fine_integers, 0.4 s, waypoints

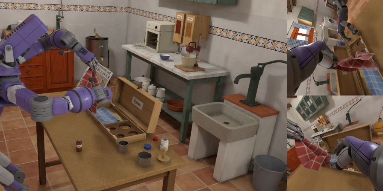R 522 -226 276, -10 87 -49, 99 12 2, 35, tips 15 22 124, 21 71 125, 4 71 125, -13 72 121. L 537 -83 387, 54 21 -81, -36 93 0, 0, tips 12 -43 124, 22 -49 125, 8 -51 127, -13 -47 122. Base. Camera -56 -1684 877, 48 80 -35, 87 -49 8
52167,-22554,27567,-14546,-16656,-8701,3476,1539,2162,12415,2114,7141,12528,412,7134,12485,-1273,7242,12149,53686,-8253,38690,-4633,24857,1445,0,1209,-4282,12374,2182,-4903,12527,754,-5119,12738,-1272,-4651,12204,0,0,0

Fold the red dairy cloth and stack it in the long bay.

52048,-21297,26233,-13958,-16092,-9129,3489,1544,2172,12416,2116,7123,12525,412,7054,12570,-1252,7194,12144,53778,-7159,38664,-2945,25135,835,11,1962,-7454,10776,1887,-2939,11501,475,-3689,11964,-1272,-4645,12204,-5,-20,0
